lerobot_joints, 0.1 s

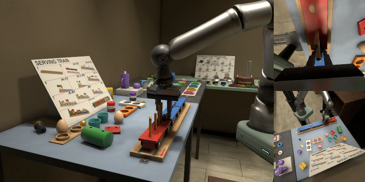R joints -51 39 -59 101 21 66 107, 515 32 73, -13 -22 -97, 86 -51 0, 26. Torso joints 393. Camera 742 759 318, -16 -97 -20, -99 16 1
{"j1.pos": -51.3, "j2.pos": 38.8, "j3.pos": -59.2, "j4.pos": 100.6, "j5.pos": 21.0, "j6.pos": 66.1, "j7.pos": 107.0, "grip.pos": 23, "t1.pos": 393.4}

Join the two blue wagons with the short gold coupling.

{"j1.pos": -50.8, "j2.pos": 36.7, "j3.pos": -61.0, "j4.pos": 99.1, "j5.pos": 19.6, "j6.pos": 69.1, "j7.pos": 107.5, "grip.pos": 30, "t1.pos": 393.4}
